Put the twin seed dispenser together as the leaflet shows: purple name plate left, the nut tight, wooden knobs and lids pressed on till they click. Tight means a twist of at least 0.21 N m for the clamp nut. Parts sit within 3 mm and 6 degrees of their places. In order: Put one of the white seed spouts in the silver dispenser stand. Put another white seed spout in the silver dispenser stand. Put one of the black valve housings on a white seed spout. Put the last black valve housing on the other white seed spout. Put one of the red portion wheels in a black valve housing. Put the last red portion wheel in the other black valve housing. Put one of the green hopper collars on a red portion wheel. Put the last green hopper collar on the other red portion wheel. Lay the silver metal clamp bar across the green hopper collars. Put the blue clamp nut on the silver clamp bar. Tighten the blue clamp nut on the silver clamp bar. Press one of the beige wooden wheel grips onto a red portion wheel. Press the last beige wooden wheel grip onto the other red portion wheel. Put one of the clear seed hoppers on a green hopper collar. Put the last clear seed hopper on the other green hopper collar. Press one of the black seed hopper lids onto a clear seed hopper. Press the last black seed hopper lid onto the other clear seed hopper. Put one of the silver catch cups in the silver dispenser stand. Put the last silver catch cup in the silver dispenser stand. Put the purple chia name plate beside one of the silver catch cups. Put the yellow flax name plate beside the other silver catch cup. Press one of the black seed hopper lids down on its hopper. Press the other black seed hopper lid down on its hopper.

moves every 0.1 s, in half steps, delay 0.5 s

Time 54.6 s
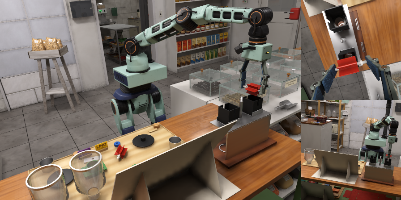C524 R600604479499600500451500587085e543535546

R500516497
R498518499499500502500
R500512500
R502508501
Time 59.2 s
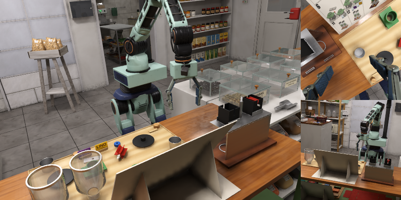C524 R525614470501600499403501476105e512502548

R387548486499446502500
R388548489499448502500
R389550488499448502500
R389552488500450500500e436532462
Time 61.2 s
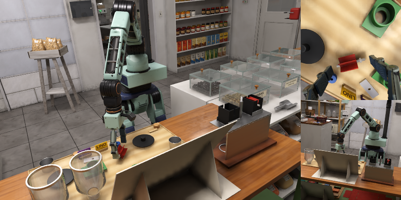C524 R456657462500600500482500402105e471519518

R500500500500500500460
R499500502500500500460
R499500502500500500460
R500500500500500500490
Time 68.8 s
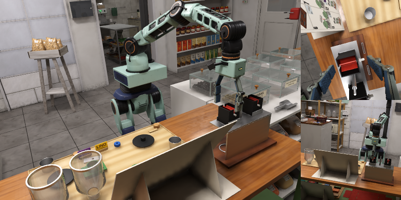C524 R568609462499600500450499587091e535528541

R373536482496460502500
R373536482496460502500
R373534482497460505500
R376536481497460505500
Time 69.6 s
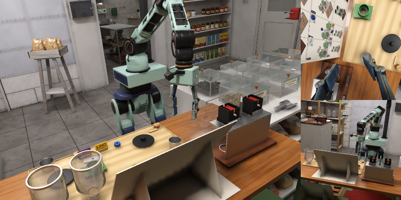C524 R522615454498600494414501552072e520513540

R375538483494460501500e427508465
R375536483494460501500e422514465
R375538483494458501500e412520465
R375538483496458499500
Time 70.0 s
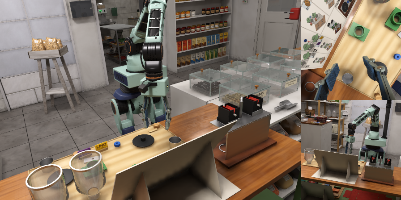C524 R494623450498600491403501523072e507510533

R372538483496460499500
R379536483494462501500
R394536487494464501500
R415536489496472499500
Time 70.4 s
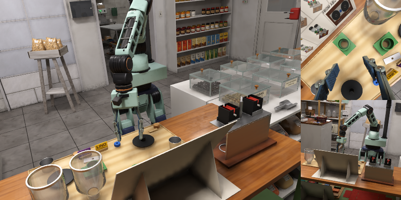C524 R467632446502599487400501492072e490512525

R449542493497484500500
R478544497497492500500
R496528499
R500508500
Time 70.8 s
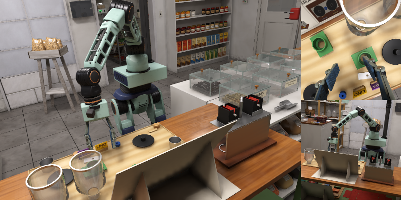C524 R440640442506599486407501463072e468519518

hold
hold
R501516498
R501532498
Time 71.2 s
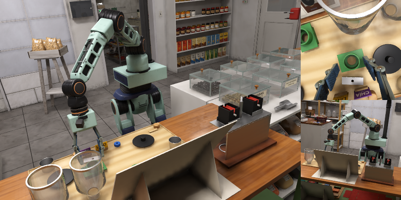C524 R430649441509598485412500452072e456528515

R501536498502502501500
R498528499
R500516500
hold
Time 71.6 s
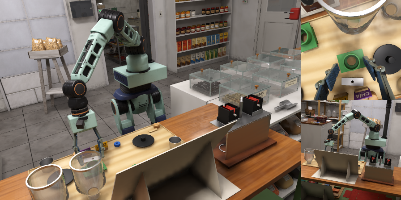C524 R430650441509598484412500452072e456528515

hold
R500500500500500500460
R500500500500500500460
R500500500500500500460
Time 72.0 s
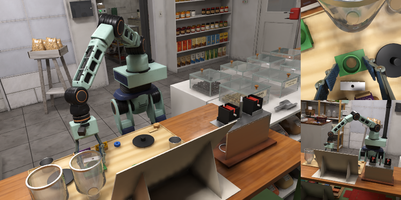C524 R430656440508599485412500453072e456532513

R500500500500500500460
R500500500500500500490
R500500500500500500490
R500500500500500500490
hold
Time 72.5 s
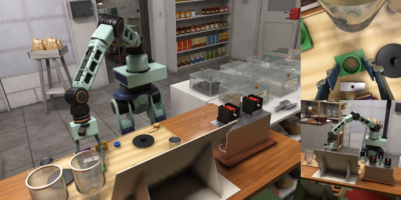C524 R430657440508599485412500453062e456533513

hold
hold
hold
R502472501
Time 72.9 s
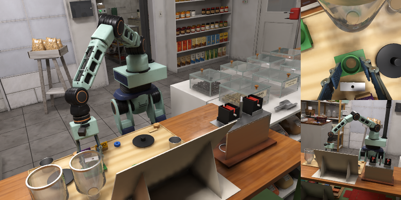C524 R430657440508599485412500453053e456533513

R509444504
R534440511
R561452518500500500500e545448522
R586454527e560440530
R602450533500500500500e564434538
R611446537e568436546
R614446536500498500500e566442549
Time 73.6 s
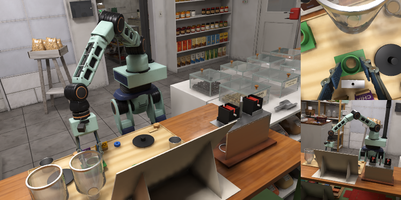C524 R431651441508598485412500453053e457528514

R612446535500498500500e563448552
R614446536500500500500
R612448535500500500500
R616448533
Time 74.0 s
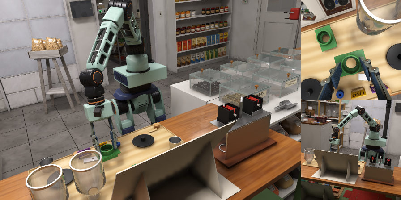C524 R449640447507598483412499453053e468515521

R617450531500500500500
R618452530
R618454530500500500500
R620456528
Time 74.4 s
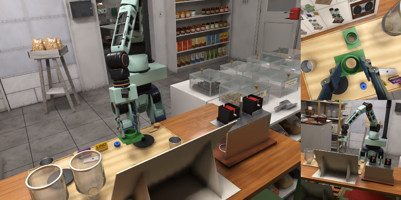C524 R473628455507598482412498453053e483503533

R618458524498500499500
R621458522
R623460521497498500500
R623464521e549508525
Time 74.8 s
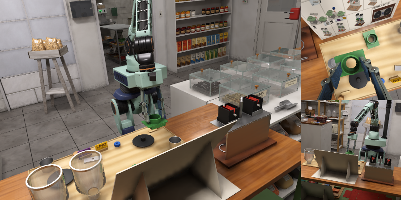C524 R499617462507598481412497453053e494495546

R621466519
R625466517
R623468516498500499500
R624468514497500500500
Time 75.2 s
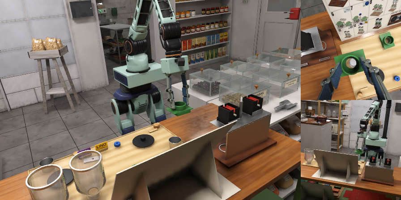C524 R525607468506598480412496453053e502493555

R624468514
R624468514
R622472515498498499500
R612482515
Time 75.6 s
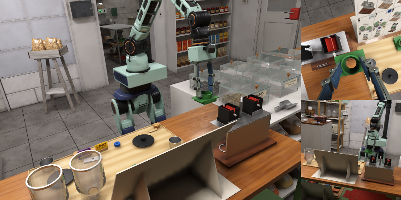C524 R553599473506598480412495452053e513496559

R588506511497500498500
R563532505
R533550501498500499500
R513554499
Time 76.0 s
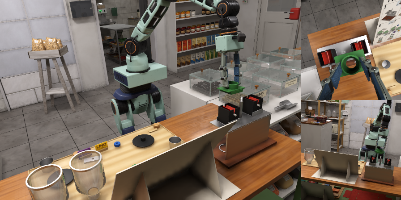C524 R580592476505598479412494453053e525504559

R502536501
hold
hold
hold
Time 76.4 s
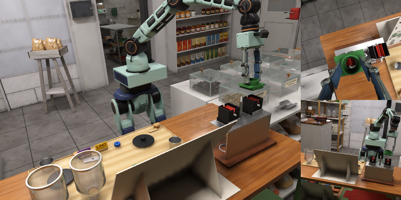C524 R600593479505597478412493453053e535515557

R502508501500498500500
R501514506
R501514506
R502508501498500499500
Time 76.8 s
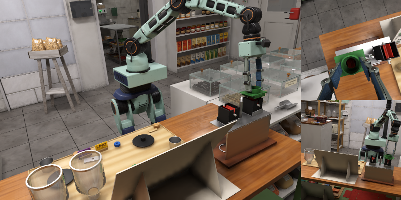C524 R601600479505597477412493453053e537517556

R499504494
R497502493
R496502495503500500500
R500504497506500499500
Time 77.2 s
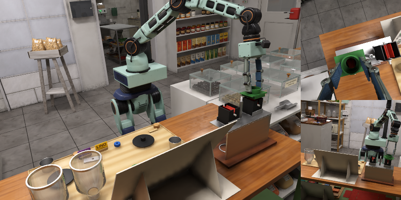C524 R602602479505597478413494452053e537517557

R501506496511500498500
R499508494512500496500
R498506496510500497500
hold
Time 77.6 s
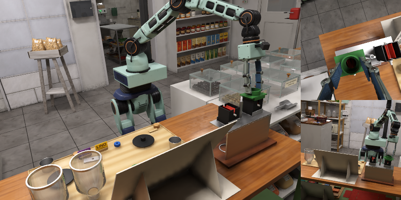C524 R602603479506597477413494452053e537517557

hold
hold
R498508499
R497516498
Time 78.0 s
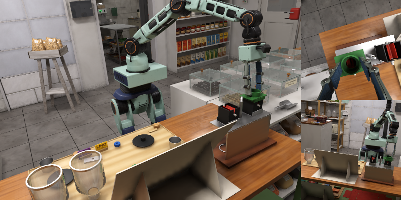C524 R601605478507598484413498452053e537519552

hold
R497504500
hold
hold
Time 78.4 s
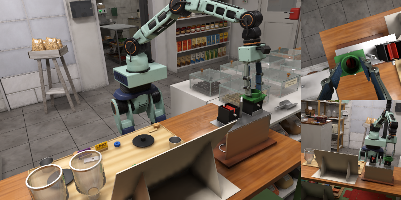C524 R601605478508599485413499452053e536520551

R500502500
R503500500
hold
hold
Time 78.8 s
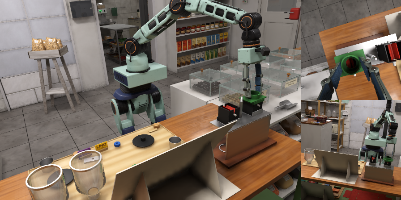C524 R601606478508599485412500452053e536520551

hold
R502500501
R503500502499500502500
hold
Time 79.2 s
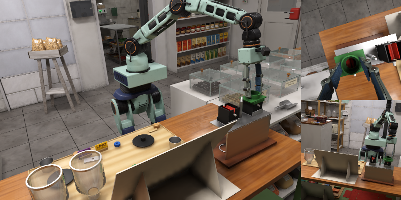C524 R601606478508599485412499452053e537520551

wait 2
R498500499
R497500498
R497500498
hold
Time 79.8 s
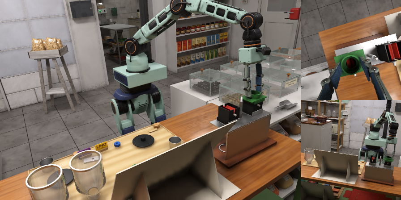C524 R602606478507599485412498452053e537521551

hold
R498502499
hold
hold
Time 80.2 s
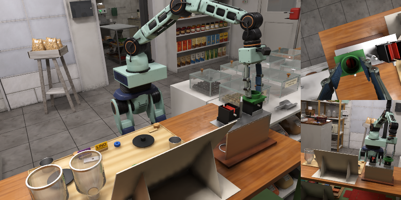C524 R601606478507599485413499452053e537520551

R500502500
R503500500
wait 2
R502500501
R504500501499500502500
hold
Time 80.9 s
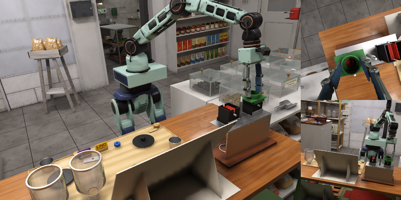C524 R601606478507599485412499452053e537520551

hold
R500500500
hold
R500500500498500499510
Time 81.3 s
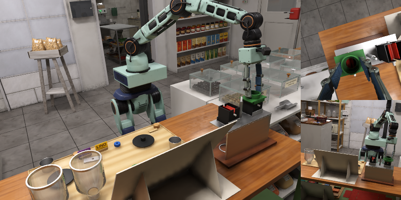C524 R601606478507599485412498452053e537521551

R500500500500500500509
R500500500500500500500
hold
R500500500
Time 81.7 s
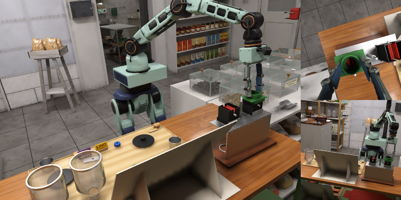C524 R602606478506599485412498452053e538521551

hold
hold
R498468499
R492438497500502500510
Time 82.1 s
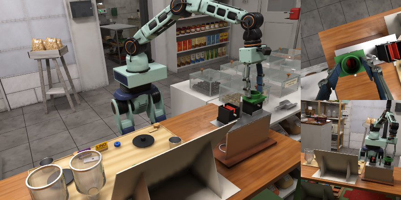C524 R602606478506599484412498452063e537521551

R473442490502508501500
R451466483503516500500e483478503
R423494470503526500500
R400510461504532501500
R385518455504536501500
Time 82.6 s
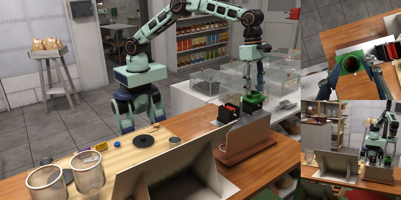C524 R601599478506599484412498452065e536519552

R382518456506538499500
R382520456504540501500
R382522456504540501500
R380526455504540501500
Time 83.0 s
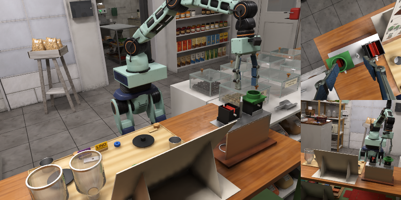C524 R588596473504599485406498466073e533515552

R380528455504540501500
R382534456504538501500
R386538456504538498500e478516462
R386540456504540498500
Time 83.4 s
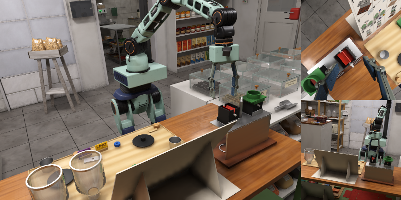C524 R563600463500599488400500494073e525510548

R386544456503540500500
R386548456503538500500
R392550458502538497500
R393554461502540497500
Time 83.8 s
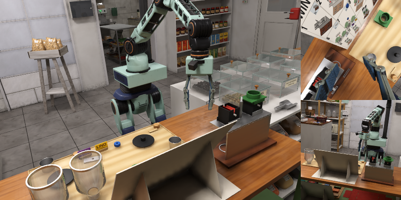C524 R536607453498600492403500524073e518511541

R391556460501540498500
R392558458501538498500
R396560461502536497500
R413574468502530497500
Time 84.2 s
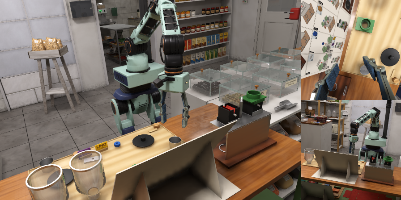C524 R511617443497600496415500552073e512517530

R441582476501522498500
R469576488497512500500
R489560495497504500500
R498532499
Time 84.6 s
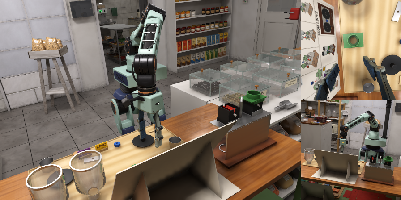C524 R487630434499600499435500576073e502528518

hold
hold
R502498501
R502504501
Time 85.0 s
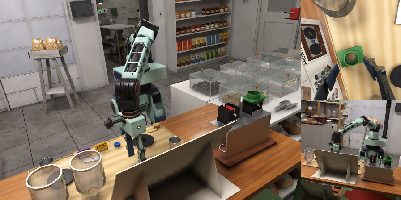C524 R476647430500600501446500584073e492541509

R499518502
R498532503
R498536503
R500532503
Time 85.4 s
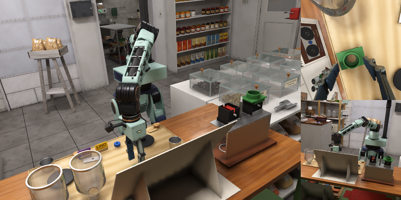C524 R476649429500600500446500584073e492544508

R500518500
hold
R500500500
R500500500500500500460
